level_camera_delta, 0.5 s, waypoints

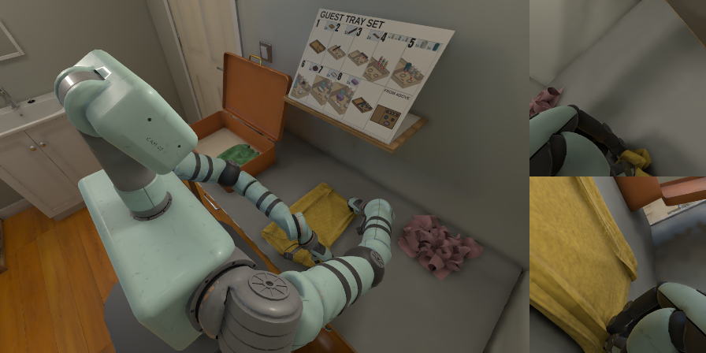R 305 822 576, 23 94 24, -47 -11 87, 0, tips 13 40 101, 18 45 105, 3 44 103. L 135 823 360, 0 100 0, -93 1 36, 0, tips 14 -36 102, 18 -47 105, 4 -46 104. Base. Camera 836, -5 72 69, 100 7 0

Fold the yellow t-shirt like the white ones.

R493479509491499490500t506529480i498477487m501492495 L486461518492501493500t505469480i498525486m501511495 B500500500
